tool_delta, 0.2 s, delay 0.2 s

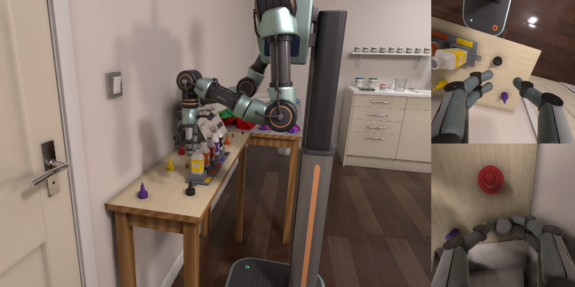R -158 491 1593, -10 99 3, -96 -11 24, 33, tips 0 -25 145, 12 24 146, -12 25 146. L -81 330 1042, 0 100 0, -2 0 -100, 34, tips 0 26 145, 12 -25 146, -12 -25 146. Base. Camera 513, 1 28 96, 100 -2 0

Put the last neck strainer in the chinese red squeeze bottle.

R500499501500500500487t500507500i500493500m500492500 L500500500500500500501t500501500i500500500m500500500 B500500500
